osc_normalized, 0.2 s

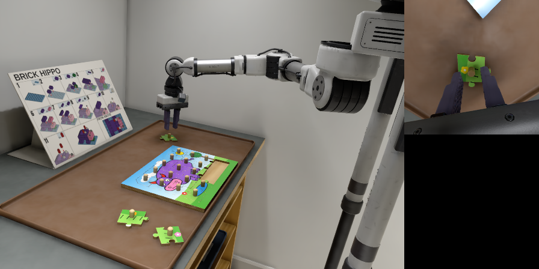R 780 -215 68, 0 0 -100, 50 87 0, 27. Base. Camera 273 839 482, 32 -88 -35, -92 -37 10

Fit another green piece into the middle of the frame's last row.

[0.039, -0.045, -0.001, 0.000, 0.000, 0.000, 0.51, 0.000, 0.000, 0.000]
